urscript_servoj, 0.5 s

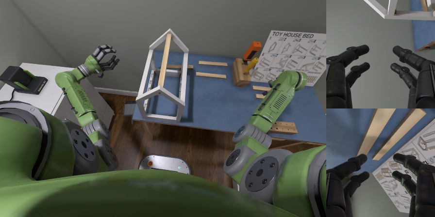R joints 34 20 24 64 12 -82 -36, 605 -597 100, 42 -49 -76, 86 49 16, 44, tips 19 -30 147, 18 30 147, -18 30 147, -18 -30 147. L joints 42 5 35 61 119 -99 -49, 614 339 233, 76 -64 0, 0 0 -100, 40, tips 18 28 146, 18 -28 146, -18 -28 147, -18 28 147. Torso joints 661. Base. Camera 95 7 726, 43 6 -90, 13 -99 0
servoj([0.5847, 0.3427, 0.4191, 1.1242, 0.2173, -1.4233, -0.6306]) # right
rq_move(165) # right
set_thumb([0.019, -0.030, 0.147]) # right
set_index([0.018, 0.030, 0.147]) # right
set_middle([-0.018, 0.030, 0.147]) # right
set_ring([-0.018, -0.030, 0.147]) # right
servoj([0.7294, 0.0862, 0.6057, 1.0701, 2.0683, -1.7219, -0.8504]) # left
rq_move(174) # left
set_thumb([0.018, 0.028, 0.146]) # left
set_index([0.018, -0.028, 0.146]) # left
set_middle([-0.018, -0.028, 0.147]) # left
set_ring([-0.018, 0.028, 0.147]) # left
set_torso([0.661])
set_base([0.000, 0.000, 0.0000])

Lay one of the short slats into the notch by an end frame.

servoj([0.4503, 0.5264, 0.1649, 0.8704, -0.5185, -1.1654, -0.1255]) # right
servoj([0.7300, 0.0848, 0.6065, 1.0716, 2.0697, -1.7232, -0.8495]) # left
set_thumb([0.018, 0.029, 0.146]) # left
set_middle([-0.018, -0.029, 0.146]) # left
set_base([0.000, 0.000, -0.0001])
